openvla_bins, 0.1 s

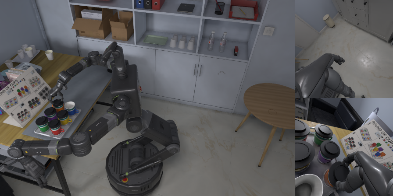R -699 24 1833, 0 75 66, -92 25 -29, 52, tips 15 12 124, 23 79 126, 6 80 125, -10 42 59, -22 41 53. L -596 436 1258, -24 68 70, -86 -49 18, 93, tips 15 7 124, 24 -101 126, 6 -101 126, -10 -41 66, -22 -39 59. Base. Camera 2094, -1 -75 -66

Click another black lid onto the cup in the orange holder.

128 125 126 128 128 128 100 128 128 128 128 128 128 128 128 128 128 128 128 128 128 128 128 128 128 128 128 128 247 128 128 128 128 128 128 128 128 128 128 128 128 128 128 128 128 128 128
